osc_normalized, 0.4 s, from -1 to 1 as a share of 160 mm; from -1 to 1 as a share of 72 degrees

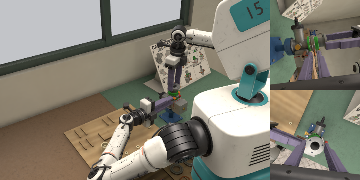R 544 -24 197, 0 0 -100, 55 -83 0, 57. L 499 17 148, 32 -95 0, 0 0 100, 14. Base. Camera -437 557 914, 78 -30 -55, -36 -93 1

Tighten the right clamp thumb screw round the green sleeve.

[0.000, 0.000, 0.000, 0.000, 0.000, 0.000, 0.27, 0.024, -0.069, -0.001, -0.007, -0.003, 0.007, 0.83, 0.000, 0.000, 0.000]
